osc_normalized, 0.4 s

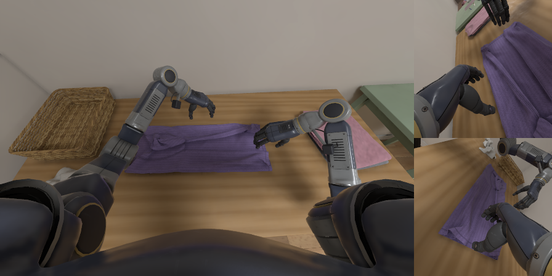R 380 -254 903, 9 1 -100, 0 100 1, 69, tips 15 5 124, 21 89 125, 4 89 125, -12 89 122, -27 91 109. L 537 27 907, 0 -2 -100, -14 99 -2, 81, tips 15 1 125, 21 -96 126, 4 -95 125, -13 -95 122, -28 -94 107. Base. Head 0 58. Camera 102 -1 1408, 53 0 -85, 0 -100 0

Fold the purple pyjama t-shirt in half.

[-0.148, 0.006, -0.027, 0.011, 0.058, -0.018, -0.38, -0.001, -0.020, 0.000, 0.000, -0.011, 0.000, 0.000, -0.012, 0.000, 0.000, -0.006, 0.000, -0.002, -0.008, 0.002, -0.021, -0.478, -0.009, -0.001, -0.004, 0.027, -0.49, 0.001, -0.021, -0.001, 0.000, 0.017, 0.001, 0.000, 0.017, 0.000, 0.000, 0.009, 0.000, 0.003, 0.016, 0.004, 0.000, 0.000, 0.000, 0.000, 0.000]
